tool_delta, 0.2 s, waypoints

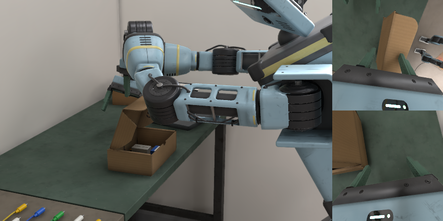R -172 571 1779, -35 80 -48, -92 -20 34, 100. L -91 461 1612, -6 98 20, 93 12 -34, 64. Base. Camera 680, 0 30 95, 100 1 0

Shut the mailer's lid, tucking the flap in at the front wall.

R500500501 L496523524491500498501 B500500500
